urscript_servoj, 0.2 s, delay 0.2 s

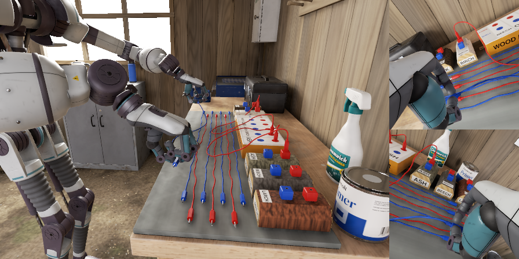R joints 35 64 -40 114 32 -59 57, 650 -364 102, 15 5 -99, 98 -14 14, 0, tips 25 46 133, 27 71 135, 9 54 86. L joints 54 66 -65 116 26 -60 73, 652 330 96, 17 -3 -99, -97 -18 -16, 0, tips 24 -45 133, 27 -71 135, 9 -55 86. Torso joints 567. Base. Camera 741 -882 377, -9 94 -33, 100 9 0
servoj([0.6099, 1.1230, -0.6981, 1.9980, 0.5551, -1.0277, 1.0003]) # right
rq_move(255) # right
set_thumb([0.025, 0.046, 0.133]) # right
set_index([0.027, 0.071, 0.135]) # right
set_middle([0.009, 0.054, 0.086]) # right
servoj([0.9415, 1.1537, -1.1328, 2.0255, 0.4588, -1.0519, 1.2722]) # left
rq_move(255) # left
set_thumb([0.024, -0.045, 0.133]) # left
set_index([0.027, -0.071, 0.135]) # left
set_middle([0.009, -0.055, 0.086]) # left
set_torso([0.567])
set_base([0.000, 0.000, 0.0000])

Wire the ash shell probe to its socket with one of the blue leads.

servoj([0.5785, 1.0773, -0.6024, 1.9622, 0.5520, -0.9347, 1.1927]) # right
set_thumb([0.026, 0.054, 0.130]) # right
set_index([0.029, 0.063, 0.131]) # right
set_middle([0.009, 0.055, 0.082]) # right
servoj([0.9126, 1.0019, -1.0687, 2.0435, 0.3189, -1.1315, 1.5665]) # left
set_thumb([0.025, -0.054, 0.129]) # left
set_index([0.029, -0.062, 0.131]) # left
set_middle([0.009, -0.054, 0.085]) # left
set_base([0.000, 0.000, 0.0002])
